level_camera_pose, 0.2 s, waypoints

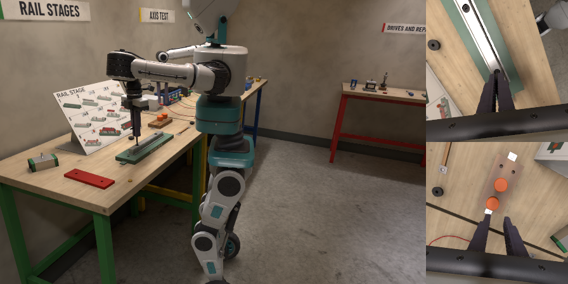R -279 466 1727, 0 100 0, -100 0 10, 28. L -319 486 1233, 0 100 0, 79 0 -61, 5. Base. Camera 588, 2 38 92, 100 -5 0
R430616682500600500400500510028 L420621558500600500579500439005 B500500500

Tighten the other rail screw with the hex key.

L420622558500600500559500419000
